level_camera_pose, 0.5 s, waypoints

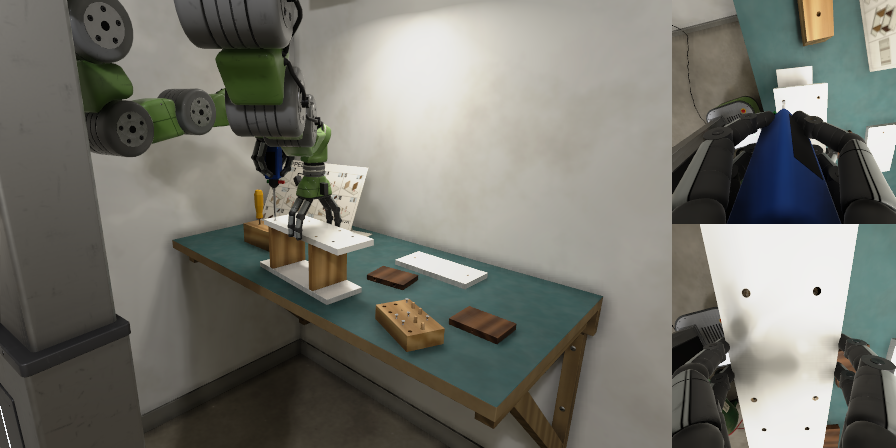R -57 342 1129, 0 100 1, 77 -1 64, 113, tips 18 -65 147, 18 64 147, -18 64 147, -18 -65 147. L -176 199 1212, 0 100 -1, 85 0 53, 18, tips 20 16 145, 18 -18 145, -18 -17 146, -18 18 146. Base. Camera 503, 0 28 96, 100 0 0
R486586532500600501577499564113t500500500i500500500m500500500r500500500 L456550553500600499585500553018t500500500i500500500m500500500r500500500 B500500500

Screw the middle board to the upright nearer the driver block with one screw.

R486588532500600500577500564098t500542500i501435492m501427487r501571490 L456553553500600499585501552003t498467480i500546467m504548465r500452466
